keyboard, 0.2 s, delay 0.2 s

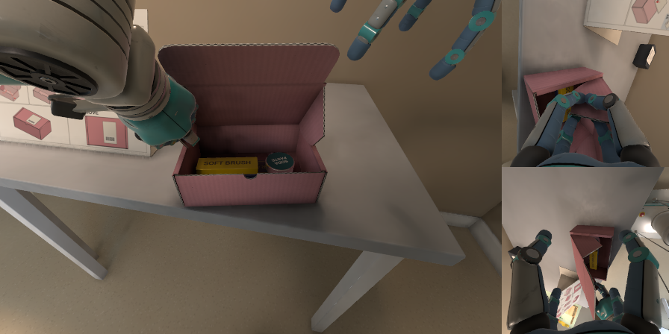R 152 38 268, -21 93 31, -71 8 -70, 122, tips 0 -68 124, 67 0 124, 0 67 124, -68 0 123. L -110 171 280, -3 75 67, -76 -44 47, 2, tips 0 8 122, 8 0 123, 0 -7 123, -8 0 122. Base. Head -2 42. Camera 1100, 0 66 75, 100 0 0

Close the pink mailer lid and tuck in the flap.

R> a38 f6 w18 k2 l3 z4 ring -1 0 0 L> x2 thumb 0 1 0 middle 1 0 1
